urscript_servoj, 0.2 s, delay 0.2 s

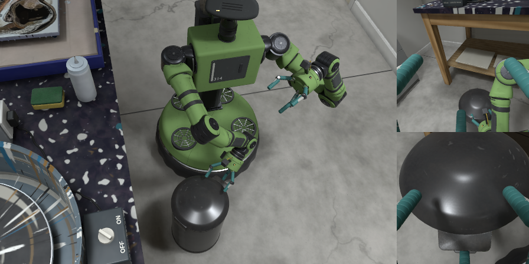R joints 80 -7 -133 89 -120 100 134, 439 -100 396, 47 -66 -59, -53 -75 41, 102. L joints 59 40 -10 131 -89 72 34, 415 68 900, 43 -88 -18, -81 -47 36, 102. Torso joints 335. Camera 1041 -416 1825, -51 18 -84, 24 97 6
servoj([1.3891, -0.1217, -2.3239, 1.5564, -2.0888, 1.7495, 2.3401]) # right
rq_move(0) # right
servoj([1.0359, 0.7003, -0.1724, 2.2854, -1.5580, 1.2520, 0.5966]) # left
rq_move(0) # left
set_torso([0.335])

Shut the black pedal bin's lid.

servoj([1.3587, -0.1296, -2.3392, 1.5200, -2.1065, 1.7303, 2.3361]) # right
servoj([1.0350, 0.7000, -0.1720, 2.2857, -1.5582, 1.2515, 0.5961]) # left
